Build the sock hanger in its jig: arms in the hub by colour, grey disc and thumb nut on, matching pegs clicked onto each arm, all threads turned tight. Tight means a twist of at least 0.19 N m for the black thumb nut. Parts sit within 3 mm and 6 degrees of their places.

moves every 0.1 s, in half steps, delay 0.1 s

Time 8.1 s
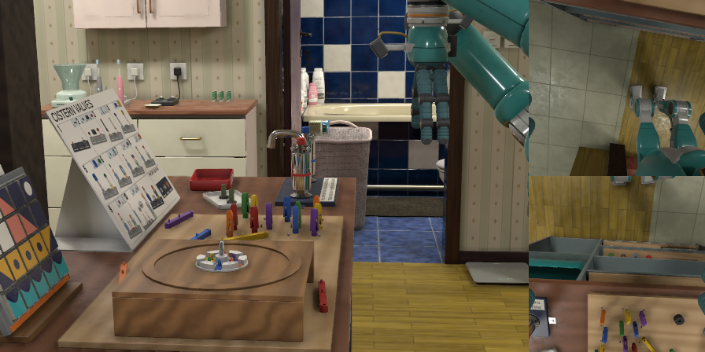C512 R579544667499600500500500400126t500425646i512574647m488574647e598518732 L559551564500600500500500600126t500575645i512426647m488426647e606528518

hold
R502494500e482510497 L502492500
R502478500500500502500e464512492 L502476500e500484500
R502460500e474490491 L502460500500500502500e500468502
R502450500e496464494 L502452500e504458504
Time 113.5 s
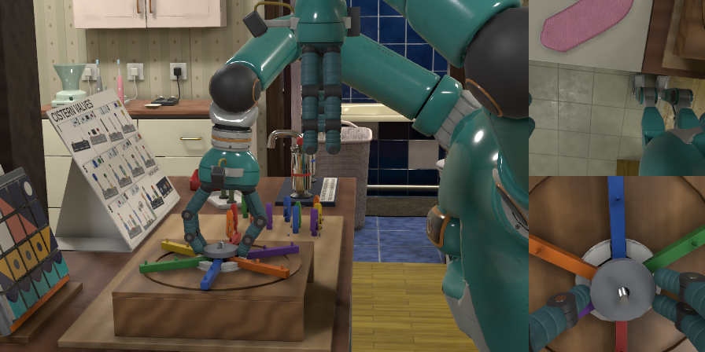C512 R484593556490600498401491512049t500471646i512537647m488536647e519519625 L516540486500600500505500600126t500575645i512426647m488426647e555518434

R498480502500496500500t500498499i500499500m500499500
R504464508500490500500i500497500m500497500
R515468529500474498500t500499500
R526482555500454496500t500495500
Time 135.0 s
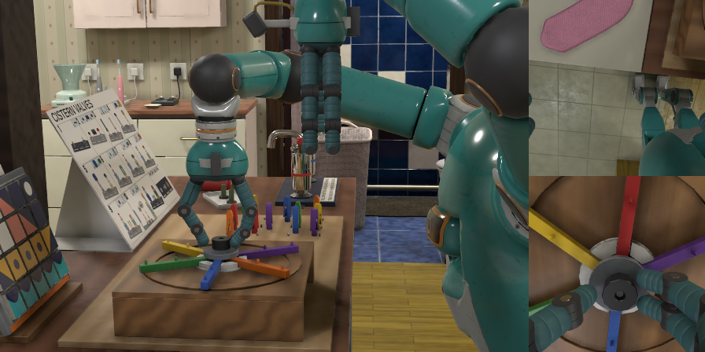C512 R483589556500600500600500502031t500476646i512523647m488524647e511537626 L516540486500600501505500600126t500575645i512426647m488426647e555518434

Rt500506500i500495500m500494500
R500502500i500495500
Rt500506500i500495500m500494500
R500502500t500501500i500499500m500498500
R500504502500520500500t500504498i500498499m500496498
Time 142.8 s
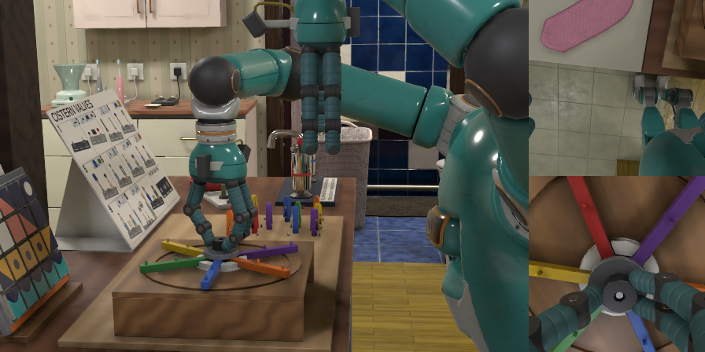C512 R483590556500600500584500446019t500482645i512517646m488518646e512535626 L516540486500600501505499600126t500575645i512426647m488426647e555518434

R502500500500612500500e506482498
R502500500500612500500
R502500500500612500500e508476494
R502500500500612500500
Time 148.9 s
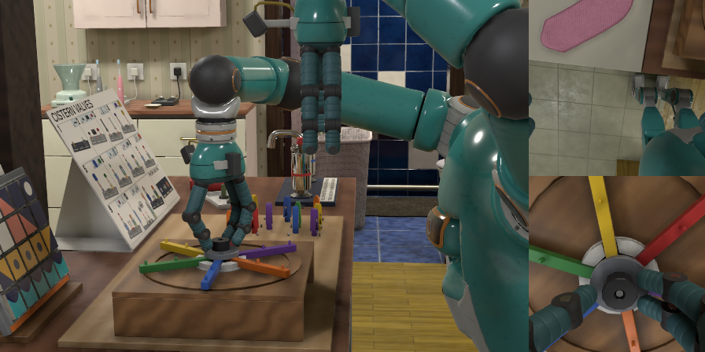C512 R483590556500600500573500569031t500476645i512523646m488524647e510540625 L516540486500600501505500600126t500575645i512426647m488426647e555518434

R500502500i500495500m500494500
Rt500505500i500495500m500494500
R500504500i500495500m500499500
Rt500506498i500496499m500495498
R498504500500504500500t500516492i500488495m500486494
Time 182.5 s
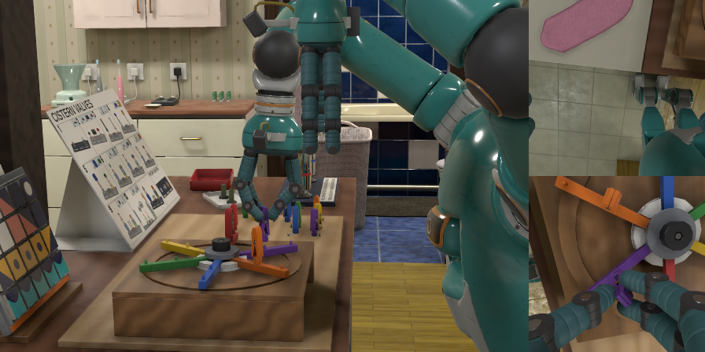C512 R501582563491600497402492520001t500491645i512511647m488507646e525513637 L516540486500600500505500600126t500575645i512426647m488426647e555518434

R498502504
R500502504500498500500
hold
R500504500
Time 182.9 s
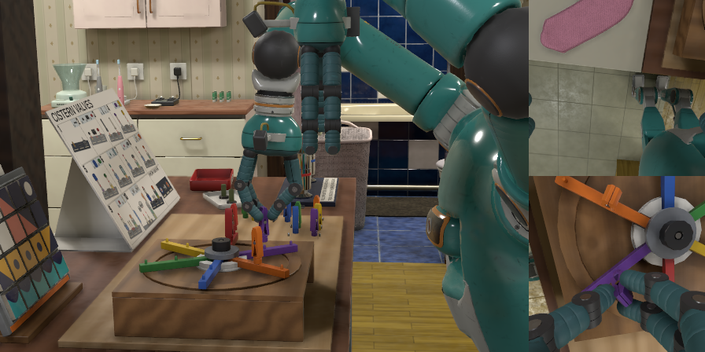C512 R501582563492600496402492518001t500491645i512511647m488507646e525514637 L516540486500600500505500600126t500575645i512426647m488426647e555518434

R500508500
R500510500
R500510500
R500512500
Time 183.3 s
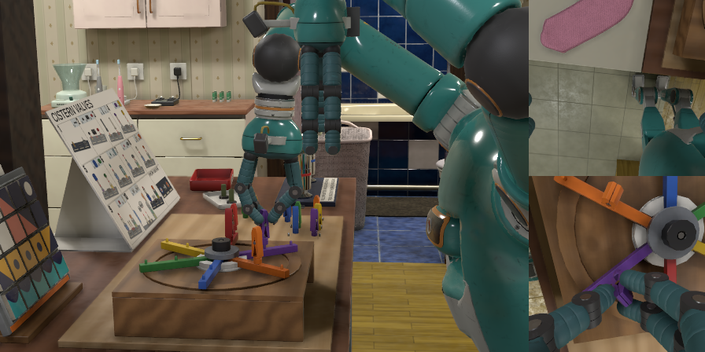C512 R501583563491600496402492518001t500491645i512511647m488507646e525514637 L516540486500600501505500600126t500575645i512426647m488426647e555518434

R500514500
R498518500t500514494i500484493
R498524502t500516492i500483492m500491496
R498522502t500517491i500481491m500490496
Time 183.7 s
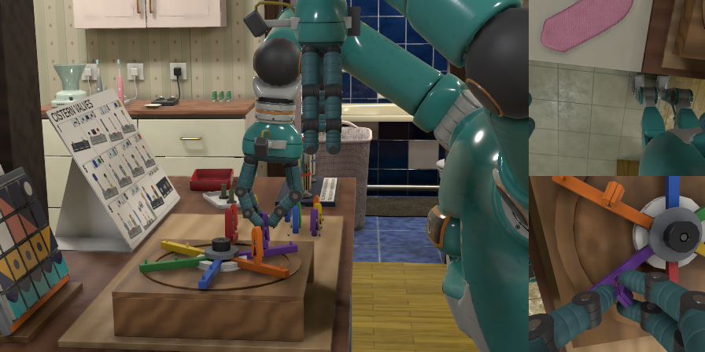C512 R501585563491600496402492518001t500491645i512511647m488507646e524515637 L516540486500600501505500600126t500575645i512426647m488426647e555518434

Rt500517491i500484493m500488495
R498512502
R498504502
R500502502
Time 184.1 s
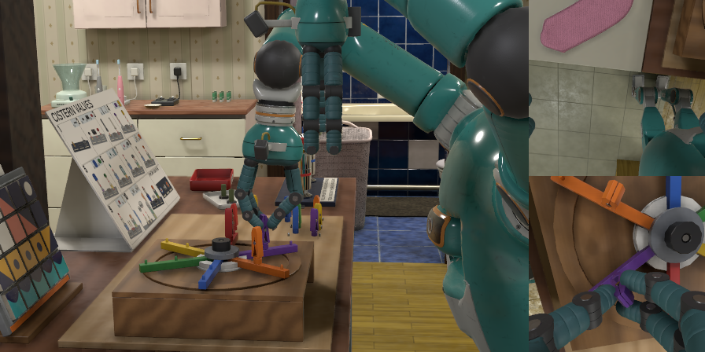C512 R501585563491600496402492518000t500492644i512511647m488506645e524515637 L516540486500600500505500600126t500575645i512426647m488426647e555518434

R500500502
hold
R500500500
Rt500512495i500487495m500492496
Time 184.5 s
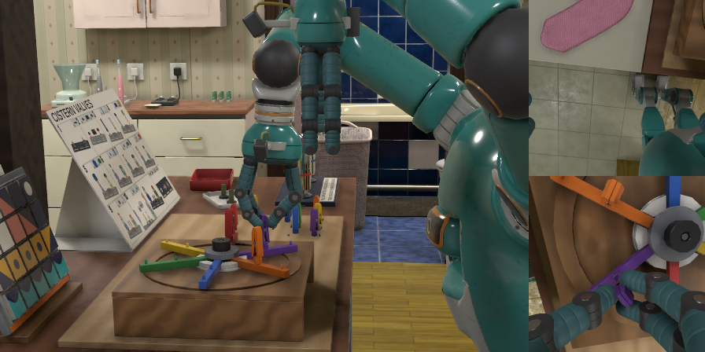C512 R501585563491600496402492518000t500492644i512511647m488506646e524515638 L516540486500600501505500600126t500575645i512426647m488426647e555518434

Rt500511495
Rt500509496i500490496m500494497
R500504500t500503499i500497499m500498499
R500510500t500500499i500501500m500501500
Rt500498500i500502500m500502500
R500510500t500497500i500503500m500503500
R500504500t500496500i500503500m500504500
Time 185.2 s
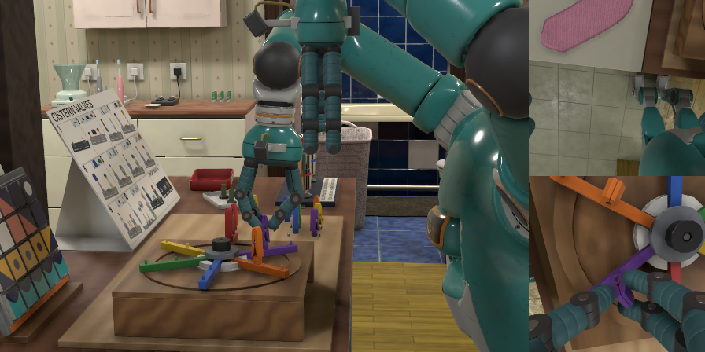C512 R501586563491600496402492518004t500490644i512513647m488508646e524516637 L516540486500600500505500600126t500575645i512426647m488426647e555518434

R500494500t500486500i500511499m500515500
R500468500t500485501i500513500m500518501
R500446502500498500500i500510500m500514501e518474501
R503452516500494500500i500505500e521478515
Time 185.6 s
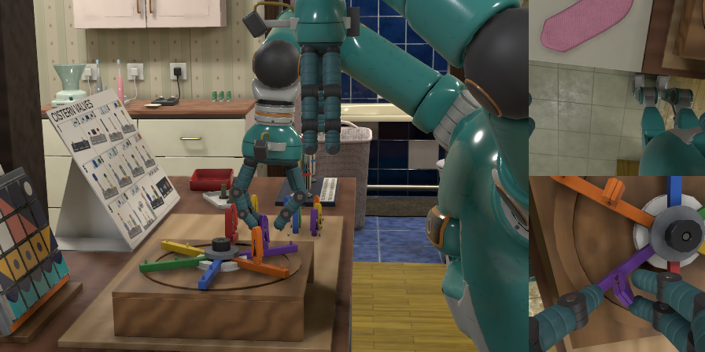C512 R501584563491600496402492518026t500478645i512522647m488520646e524515638 L516540486500600500505500600126t500575645i512426647m488426647e555518434

R506470536500488500500
R509490568502480498500t500499500
R512502596502472496500t500499500
R515512609502466496500
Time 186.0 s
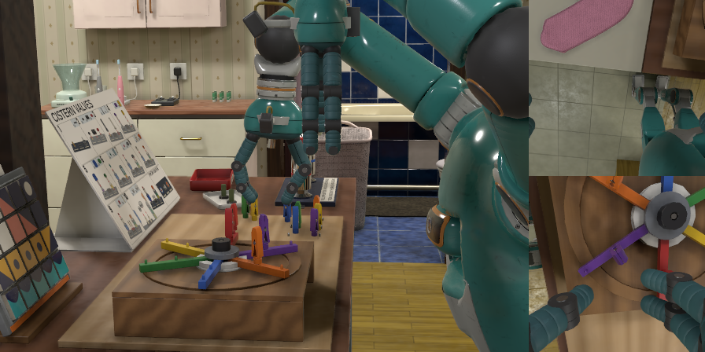C512 R502576571492600496401492509037t500473646i512527647m488527647e529513645 L516540486500600501505499600126t500575645i512426647m488426647e555518434

R515516613502464498500e550532596
R517518613502464498500e560532591
R517520613502464496500e564536585
R515522615504464496500e567538577
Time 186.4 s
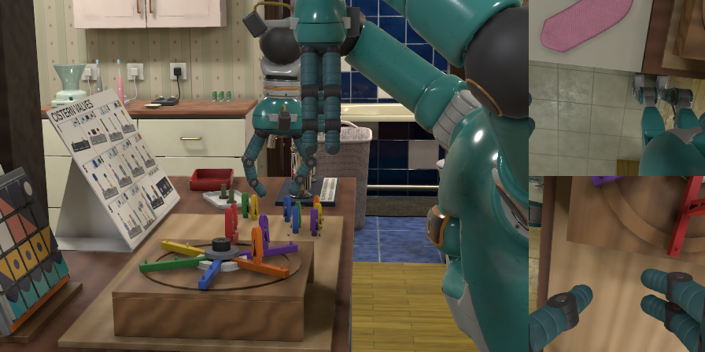C512 R505579595495600495402494483038t500472646i512527647m488527647e540520666 L516540486500600501505499600126t500575645i512426647m488426647e555518434

R515524615504464498500
R517526611504464498500
R517524611504464498500
R517528613504464498500
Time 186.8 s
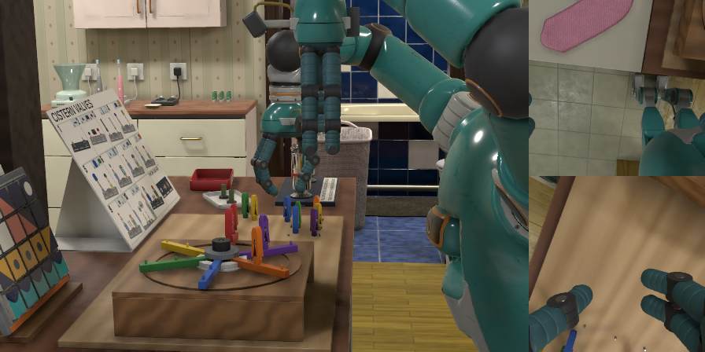C512 R508584620497600496410496458038t500472646i512527647m488527647e556529682 L516540486500600501505499600126t500575645i512426647m488426647e555518434

R515530613504464498500
R515532609504464498500
R514532601504466498500
R511532580504474498500
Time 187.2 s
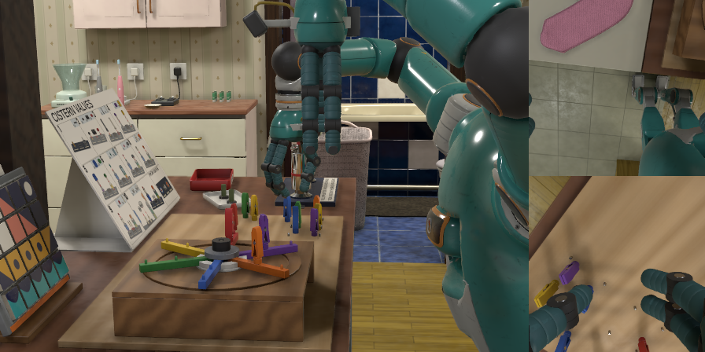C512 R512591644499600498424498435038t500472646i512527647m488527647e572537690 L516540486500600501505499600126t500575645i512426647m488426647e555518434

R508528554502482500500
R503518526
R500506508
hold
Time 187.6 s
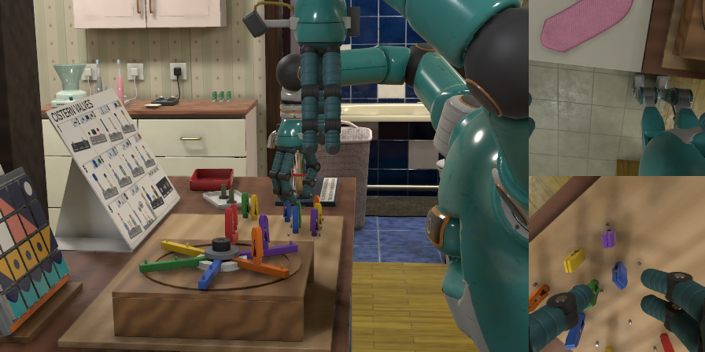C512 R514596657500600499434499425038t500472646i512527647m488527647e581539692 L516540486500600501505499600126t500575645i512426647m488426647e555518434

hold
R500510500t500505500i500494500m500495500
R498520502500502500500
R498528502500504500500t500505500i500494500m500495500
R498530502500504500500t500505500i500494500m500495500
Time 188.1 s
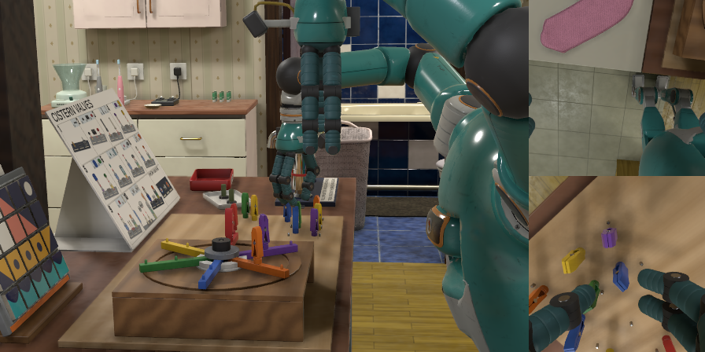C512 R514599657500600500433500426031t500475646i512523647m488524647e580539692 L516540486500600500505500600126t500575645i512426647m488426647e555518434

R500524500t500505500i500494500m500495500
R500518500500502500500t500505500i500494500m500495500
R500510500t500505500i500494500m500495500
R500504500t500505500i500494500m500495500
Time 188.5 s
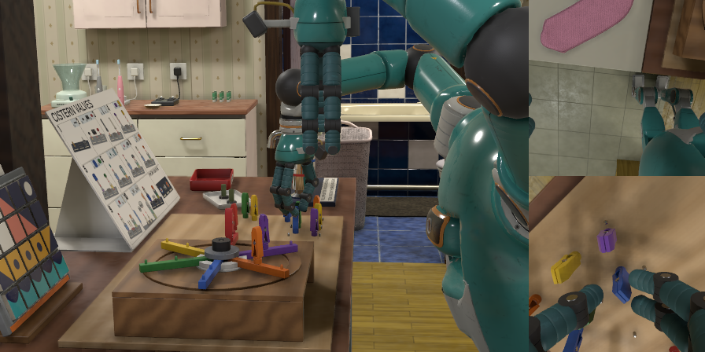C512 R513604658500600500431500427019t500481646i512516647m488518647e580540692 L516540486500600500505500600126t500575645i512426647m488426647e555518434

R500502500t500505500i500494500m500495500
Rt500505500i500494500m500495500
Rt500505500i500494500m500495500
Rt500500499i500499499m500495500
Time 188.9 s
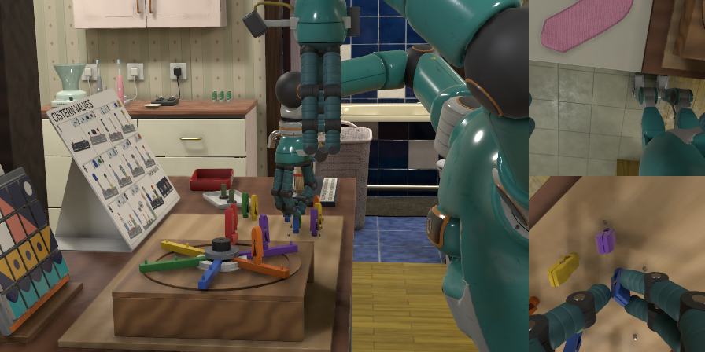C512 R513604658500600500431500427008t500487646i512510647m488512647e580540692 L516540486500600500505500600126t500575645i512426647m488426647e555518434

Rt500499500m500494500
R500500500m500494500
R500494500t500509497i500492498m500496498
R500484500t500516494i500488496m500494496
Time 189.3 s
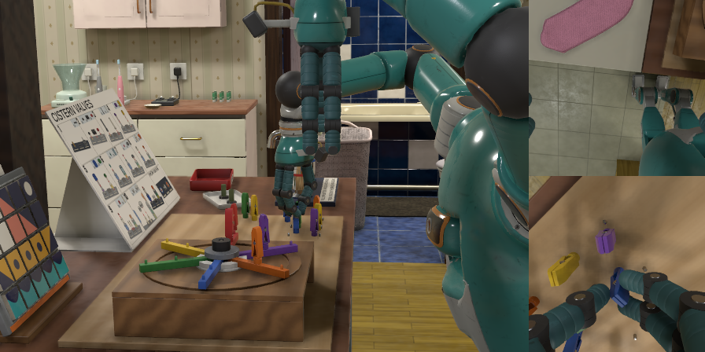C512 R513604658500600500431500427006t500486646i512510647m488507647e580540692 L516540486500600500505500600126t500575645i512426647m488426647e555518434

R500472500t500516493i500488496m500493496
R500464500i500487495m500492496
R500462500i500486494
R500466500
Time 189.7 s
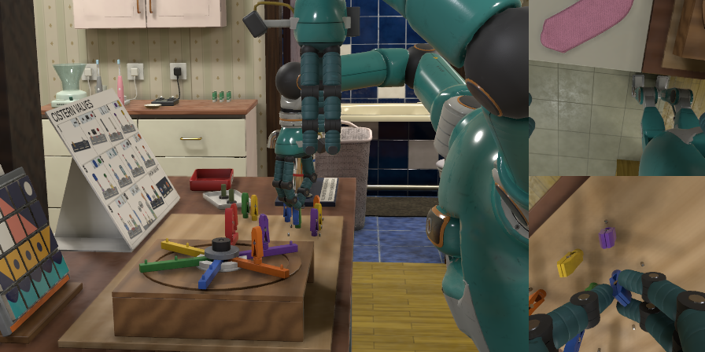C512 R513599658500600500431500427002t500489645i512509647m488507646e580539692 L516540486500600500505500600126t500575645i512426647m488426647e555518434

R500480500
hold
hold
hold
R493482474
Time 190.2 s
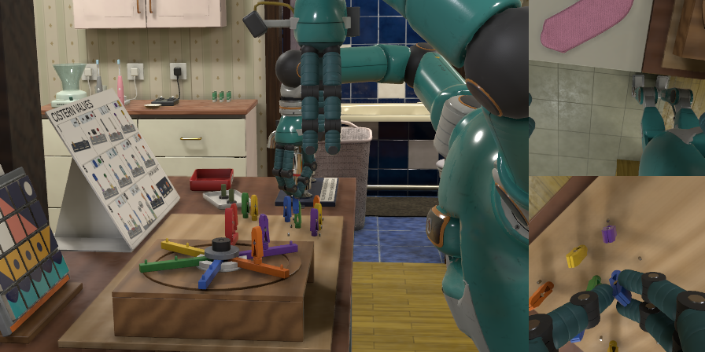C512 R513594658500600500431500427002t500489645i512509647m488507646e580539692 L516540486500600500505500600126t500575645i512426647m488426647e555518434

R484464447
R476454419498500500500e437476481
R472452399e425466473
R469450389498502500500e416462464
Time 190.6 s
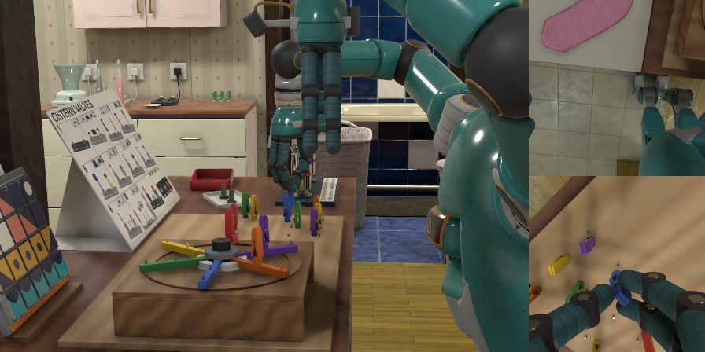C512 R511588647500600499431499427002t500489645i512509647m488507646e573536690 L516540486500600500505500600126t500575645i512426647m488426647e555518434

R469456387496502500500e414462454
R469458387
R469460385496500500500
R467464383
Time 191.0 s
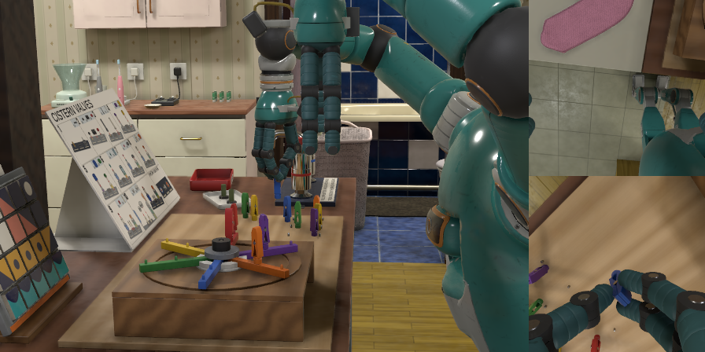C512 R504578623500600498431498428002t500489645i512509647m488507646e554528681 L516540486500600500505500600126t500575645i512426647m488426647e555518434

R467466385496502502500e429464423
R467470385496502502500e436464419
R469472383e438470413
R467476381496500500500e442476406
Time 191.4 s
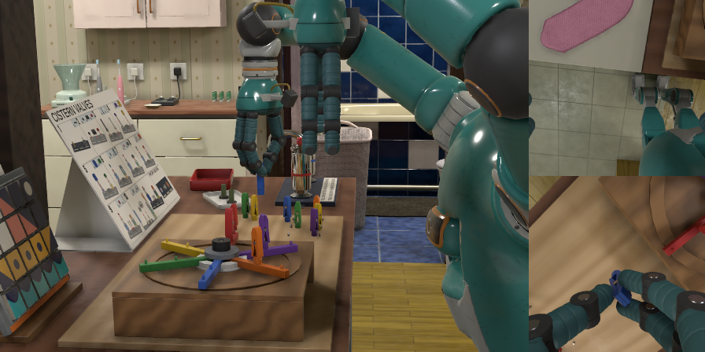C512 R497571598500600495430496429002t500489645i512509647m488507646e538520664 L516540486500600500505500600126t500575645i512426647m488426647e555518434

R467480381e448482402
R467484381496502502500t500514494i500485493e454488398
R467490381t500516492i500483492m500490495e462494398
R467502381496500502500t500517491i500482491m500489494e465502393
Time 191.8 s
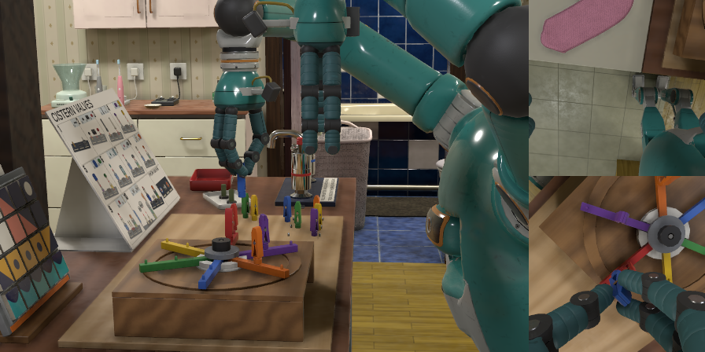C512 R490566572500600493430495429001t500490645i512509647m488507646e526516642 L516540486500600500505500600126t500575645i512426647m488426647e555518434

R469514383496500502500t500518491i500481491m500488494e469510393
R471540395496502502500m500489495e474520405
R476562413
R486568449
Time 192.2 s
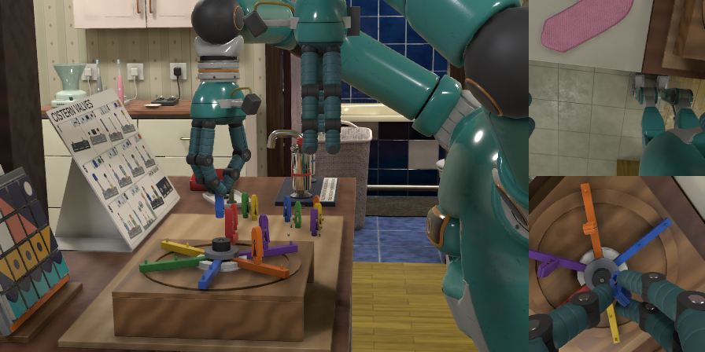C512 R484570547499600491429493430001t500490645i512509647m488506646e518518619 L516539486500600500505500600126t500575645i512426647m488426647e555518434

R493556478
R498532496t500516492i500483492m500491496
R500512500t500513494i500485493m500494497
R500502500498500500500
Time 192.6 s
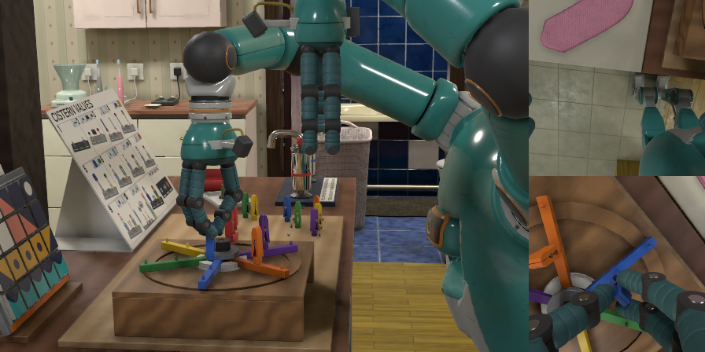C512 R482581540499600491429493430001t500490645i512509647m488506646e515524613 L516540486500600500505500600126t500575645i512426647m488426647e555518434

hold
Rm500493497
R500500500500502500500
R498502500500504498500
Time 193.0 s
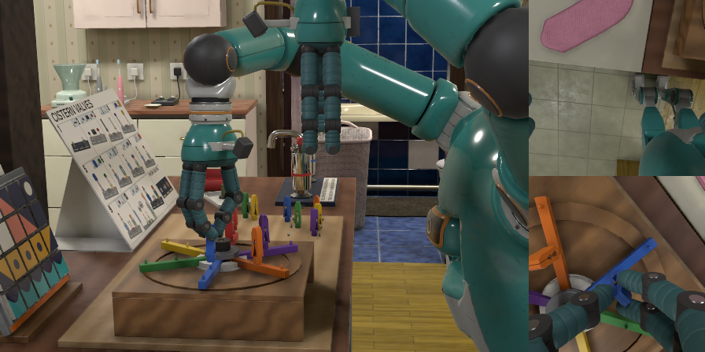C512 R482582540499599490429492430001t500490645i512509647m488507646e515524614 L516540486500600500505500600126t500575645i512426647m488426647e555518434

R498506500
R500508500
R500508500
R500510500
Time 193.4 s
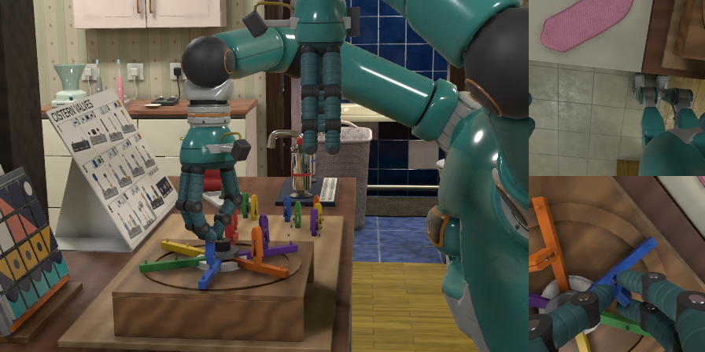C512 R481583540500599490428493431001t500490645i512509647m488507646e515525614 L516540486500600500505500600126t500575645i512426647m488426647e555518434

R500512500
R500516498t500514493i500484492m500492496
R498522498t500516492i500482492m500490496
R498528498t500518491i500481491m500489496
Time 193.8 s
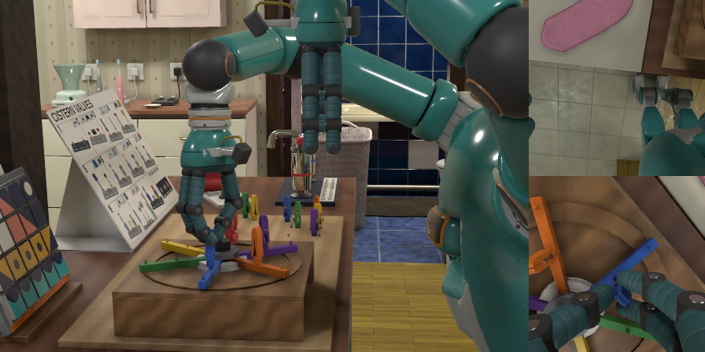C512 R481584540499599489428492431001t500490645i512509647m488506645e514526614 L516539486500600500505500600126t500575645i512426647m488426647e555518434

R498526500m500490496
Ri500483492m500488494
R498514500
R500506500e502496498
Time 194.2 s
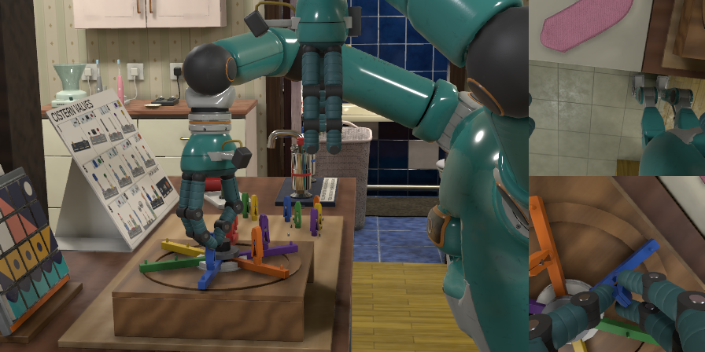C512 R481585540499599489428492432000t500490644i512509647m488505645e514526614 L516540486500600500505500600126t500575645i512426647m488426647e555518434

R500504500e504492498
R500502500e502496500
R500500502
hold
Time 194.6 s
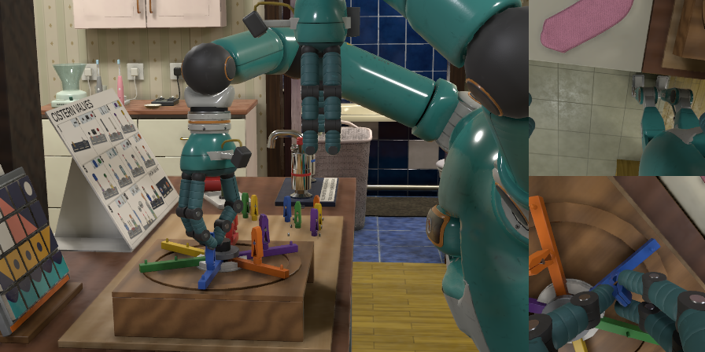C512 R481585540499599490428492431000t500490645i512509647m488505645e515525614 L516540486500600500505500600126t500575645i512426647m488426647e555518434

Rt500513495i500486495m500493497
hold
R500502500t500510496i500490496m500495498
R500506500t500503498i500496498m500498499
R500512500t500499499i500500499m500500499
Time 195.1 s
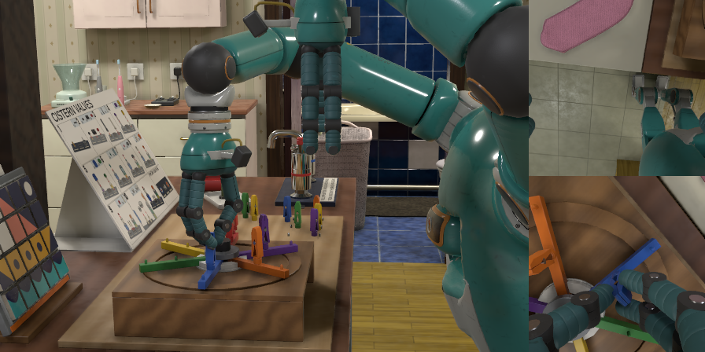C512 R481585540499599490428492431001t500490645i512510648m488506646e515525614 L516540486500600500505500600126t500575645i512426647m488426647e556518434

Rt500498500i500502500m500502500
R500510500t500497500i500503500m500503500
Rt500496500i500504500m500504500
R500496500t500487500i500513499m500515500
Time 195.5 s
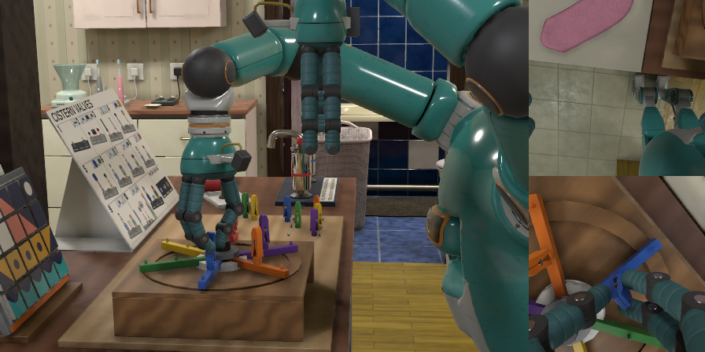C512 R481586540500599490428493431007t500486645i512513647m488508645e514526614 L516540486500600500505500600126t500575645i512426647m488426647e556518434

R500466500t500485500i500515499m500518501
R500440504t500489500i500511499
R505440524
R514456549i500502500
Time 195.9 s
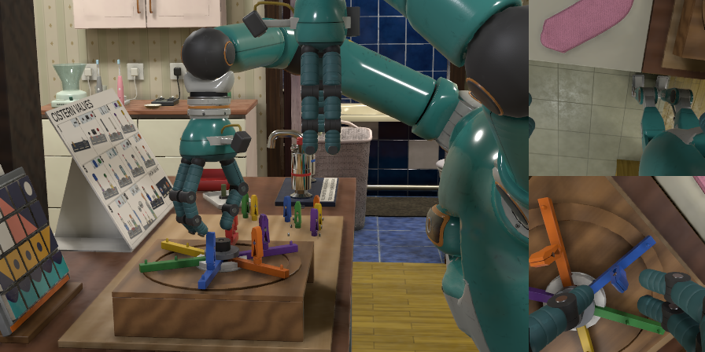C512 R481578541499599490428492431036t500472645i512526646m488525646e515524614 L516540486500600501505499600126t500575645i512426647m488426647e556518434

R522476583502500500500e519476579
R529492609504502500500e526480601
R531504621e531492613
R533510621502500498500e537502615
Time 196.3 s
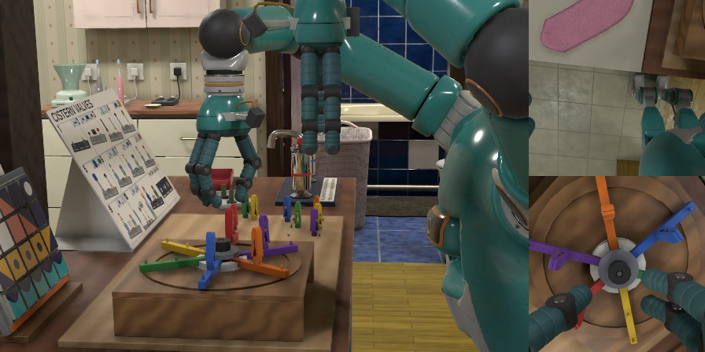C512 R487574560499600491427493432038t500472645i512527646m488527646e520519629 L516540486500600501505499600126t500575645i512426647m488426647e555518434

R531514621504500498500e543508608
R531514621e548512602
R531516621504500498500e556516600
R533518621504500498500e562520593
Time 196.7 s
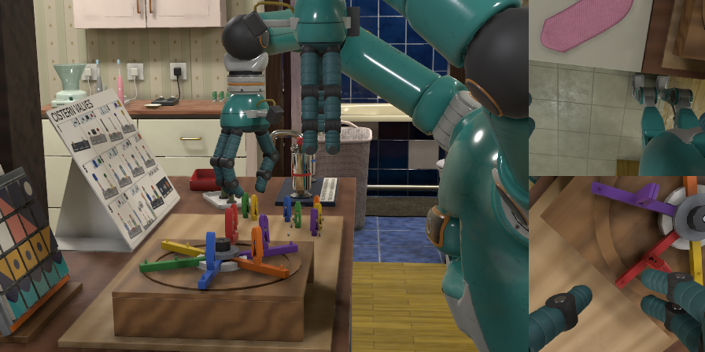C512 R493576586499600493427494432038t500472645i512527646m488527646e529520653 L516539486500600501505499600126t500575645i512426647m488426647e555518434

R533522619504500498500e566526587
R531522619e574526581
R531522619504500500500
R531524619
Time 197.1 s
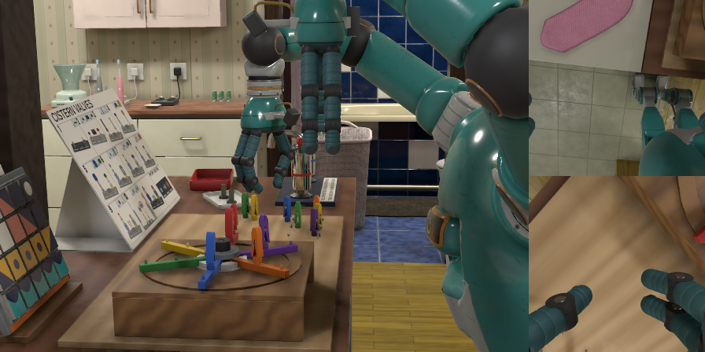C512 R500581612499600495427496432038t500472645i512527646m488527646e544525673 L516540486500600501505499600126t500575645i512426647m488426647e555518434

R531524617504502498500
R531526619504502498500
R533528619
R531530617504500500500
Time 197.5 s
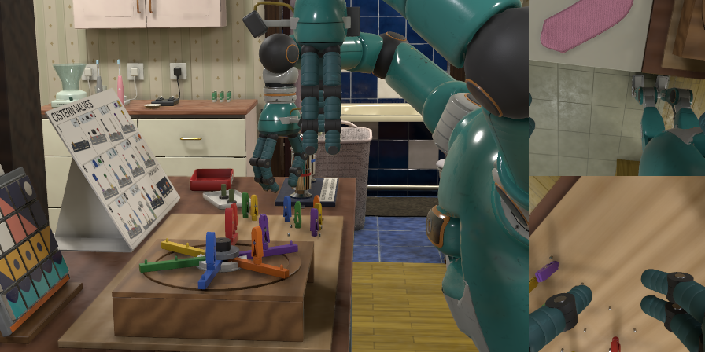C512 R507587638500600497426498432038t500472645i512527646m488527646e563533686 L516540486500600501505499600126t500575645i512426647m488426647e555518434

R529532615
R529532607504500500500
R524532583
R515528557
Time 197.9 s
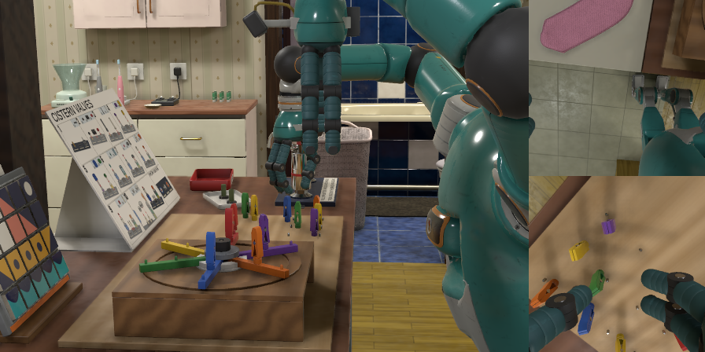C512 R513593662500600499426499432038t500472645i512527646m488527646e581539692 L516540486500600501505499600126t500575645i512426647m488426647e555518434

R507516530
R502506508502500500500
hold
hold
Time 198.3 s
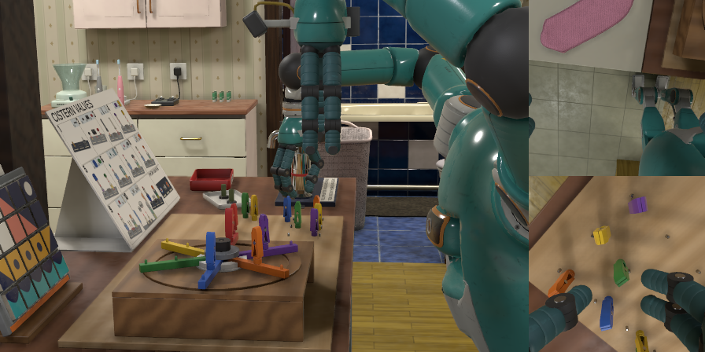C512 R515597668500600500426500432038t500472645i512527646m488527646e586540693 L516540486500600501505499600126t500575645i512426647m488426647e555518434

R498510500t500503500i500496500m500496500
R498520500500502500500t500504500
R500528500i500496500m500496500
R500528500500502500500t500504500i500496500m500496500
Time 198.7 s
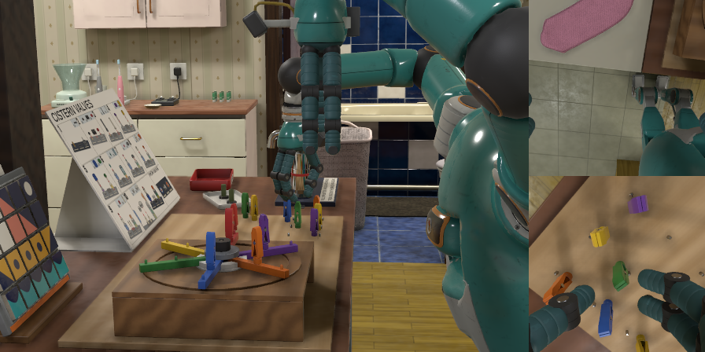C512 R515599668500600500426500433032t500475645i512524646m488524646e586540693 L516540486500600500505500600126t500575645i512426647m488426647e555518434

R500524500t500504500i500496500m500496500
R500518498t500504500i500496500m500496500
R500510498t500504500i500496500m500496500
R500504500t500504500i500496500m500496500
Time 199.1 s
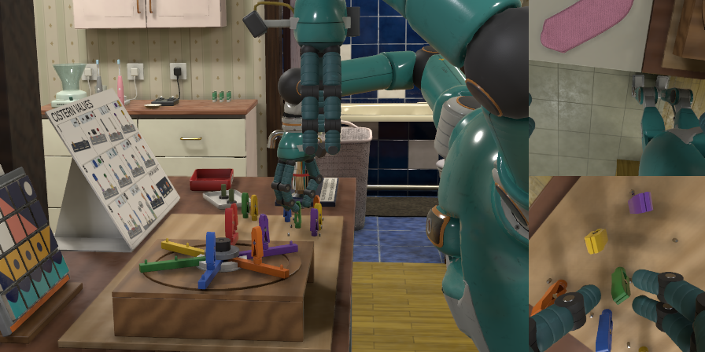C512 R515604667500600500425500433023t500479645i512520646m488519646e585540693 L516540486500600500505500600126t500575645i512426647m488426647e555518434

Rt500504500i500496500m500496500
Rt500504500i500496500m500496500
Rt500504500i500496500m500496500
Rt500504500i500496500m500496500
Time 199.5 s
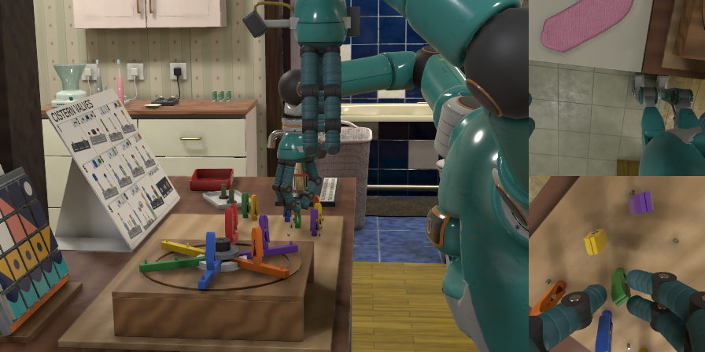C512 R515604667500600500425500433014t500484645i512515646m488515646e585541693 L516540486500600500505500600126t500575645i512426647m488426647e555518434

Rt500504500i500496500m500496500
Rt500504500i500496500m500495500
Rt500504500i500496500m500495500
Rt500499500i500501500m500495500
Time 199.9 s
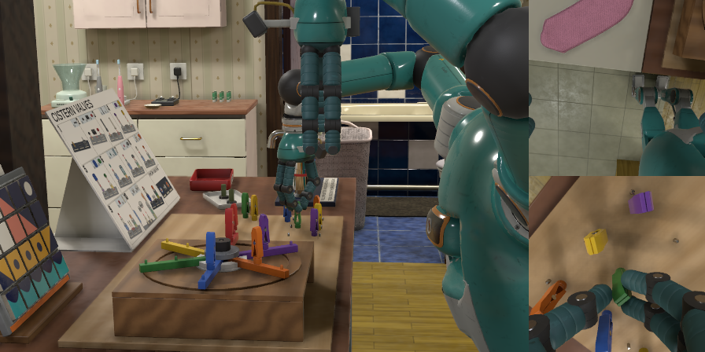C512 R515604667500600500425500433006t500488645i512511647m488510647e585541693 L516540486500600500505500600126t500575645i512426647m488426647e555518434

R500494500t500501500i500499500m500499500
R500486500t500508497i500494498m500495498
R500474500t500514494i500489496m500492496
R500464500i500489495m500492496
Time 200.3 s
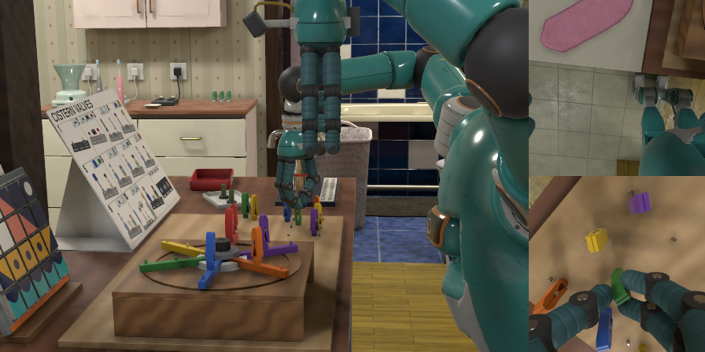C512 R515602667500600500425500433003t500489645i512511647m488507646e586540693 L516540486500600500505500600126t500575645i512426647m488426647e555518434

R500462500t500512495i500487495m500492497
R500466500m500493497
R500480500
Rm500494497
